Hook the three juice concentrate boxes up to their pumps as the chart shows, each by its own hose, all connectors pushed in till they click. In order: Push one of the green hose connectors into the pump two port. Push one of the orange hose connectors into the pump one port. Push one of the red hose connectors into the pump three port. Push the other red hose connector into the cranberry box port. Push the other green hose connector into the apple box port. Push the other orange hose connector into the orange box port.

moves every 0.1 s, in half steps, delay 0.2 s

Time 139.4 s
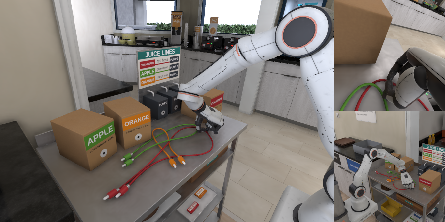C526 R552632450495598521598500522000t524556655i526576658m509564588r485561579l469559572e578509360

hold
hold
hold
hold
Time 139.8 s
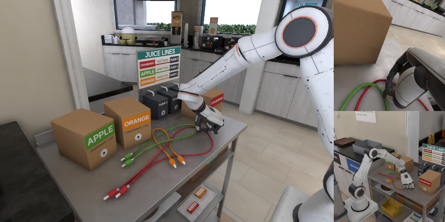C526 R552632450495598521598500522000t524556655i526576658m509564588r485561579l469559572e578509360

hold
hold
hold
R502496499m500500501
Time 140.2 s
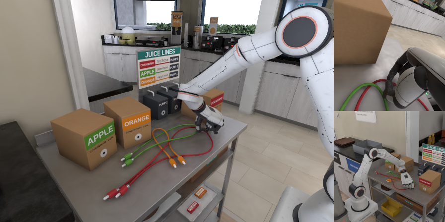C526 R552632450495598521598500522000t524556655i526576658m509564588r485561579l469559572e578509360

Rt500499499i500501498m500498504r500499502l501499502
R502494499t499487502i498514499m500499505r500499506l501498505
R502492499t499479500i498520499m500496511r500497512l502496509
R502482499t499481500i497522499m499499512r500498507l501497509
R500468500i499514499m499499510r500499503
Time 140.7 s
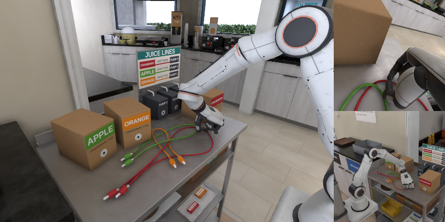C526 R552631450495598521598500522000t524553655i526579657m509563592r485560582l469558574e578509360

R491444502501496502500i499506499m500501506r500500503
R482424506502490503500i500499500l500500502
R472402509505484503500
R463394514505478503500r500499502
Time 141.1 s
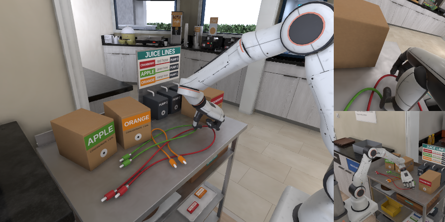C526 R551625450494598521597501523025t523535655i523602656m509561604r486558590l470555583e580507358

R461390525504474502500
R467394542503472498500
R477412571497468490500
R490440597492466481500
